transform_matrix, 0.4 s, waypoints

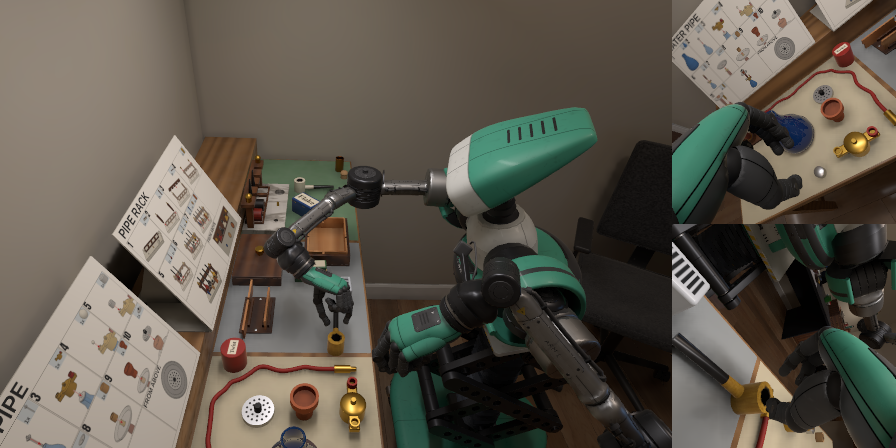R 464 107 80, -14 47 -87, -98 5 19, 16, tips 15 25 124, 15 69 125, 6 43 74, -10 40 66, -21 39 60. L 374 360 262, 0 0 -100, -100 -1 0, 31, tips 15 -24 124, 23 -70 125, 6 -70 125, -10 -41 66, -21 -39 59. Base. Camera 533 805 867, -6 -80 -59, -100 4 5
right matrix: -0.130 -0.982 -0.141 0.464 -0.879 0.048 0.474 0.107 -0.459 0.185 -0.869 0.080; gripper: 0.016; thumb: 0.015 0.025 0.124; index: 0.015 0.069 0.125; middle: 0.006 0.043 0.074; ring: -0.010 0.040 0.066; little: -0.021 0.039 0.060
left matrix: 0.008 -1.000 -0.004 0.374 -1.000 -0.008 0.001 0.360 -0.001 0.004 -1.000 0.262; gripper: 0.031; thumb: 0.015 -0.024 0.124; index: 0.023 -0.070 0.125; middle: 0.006 -0.070 0.125; ring: -0.010 -0.041 0.066; little: -0.021 -0.039 0.059
base: 0.000 0.000 0.000

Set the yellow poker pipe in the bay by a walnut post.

right matrix: -0.131 -0.982 -0.139 0.465 -0.878 0.050 0.475 0.100 -0.460 0.184 -0.869 0.014; index: 0.015 0.068 0.125; little: -0.021 0.039 0.059
left matrix: 0.008 -1.000 -0.004 0.374 -1.000 -0.008 0.000 0.360 0.000 0.004 -1.000 0.262; index: 0.023 -0.069 0.125; little: -0.021 -0.039 0.060
